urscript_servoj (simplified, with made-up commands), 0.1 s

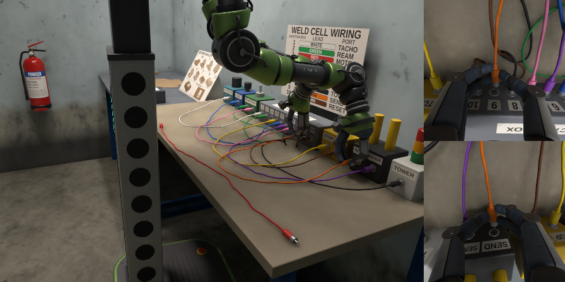R joints 4 1 82 -34 -77 -97, 467 -294 51, -1 11 -99, -16 98 11, 8, tips 0 -16 144, 12 8 145, -12 10 145. L joints -44 23 51 -27 -104 -42, 438 -57 51, 0 0 -100, -7 100 0, 7, tips 0 15 144, 12 -10 145, -12 -10 145. Torso joints 813. Base. Camera -177 -981 436, 29 88 -37, 95 -30 2
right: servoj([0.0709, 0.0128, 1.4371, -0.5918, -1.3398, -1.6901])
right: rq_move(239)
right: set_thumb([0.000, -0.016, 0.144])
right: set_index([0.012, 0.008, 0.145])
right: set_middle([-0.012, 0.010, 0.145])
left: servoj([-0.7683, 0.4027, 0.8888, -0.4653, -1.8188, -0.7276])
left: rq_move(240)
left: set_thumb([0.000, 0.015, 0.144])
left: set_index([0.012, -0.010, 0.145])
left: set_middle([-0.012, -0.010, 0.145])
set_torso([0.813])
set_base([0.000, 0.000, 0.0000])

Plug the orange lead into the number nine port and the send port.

right: servoj([0.0654, 0.0438, 1.3931, -0.5951, -1.3692, -1.6397])
right: rq_move(255)
right: set_thumb([0.000, 0.012, 0.130])
right: set_index([0.012, -0.013, 0.133])
right: set_middle([-0.012, -0.011, 0.135])
left: servoj([-0.7615, 0.4146, 0.8643, -0.4893, -1.7854, -0.7679])
left: rq_move(254)
left: set_thumb([0.000, -0.002, 0.137])
left: set_index([0.012, 0.005, 0.138])
left: set_middle([-0.012, 0.006, 0.138])
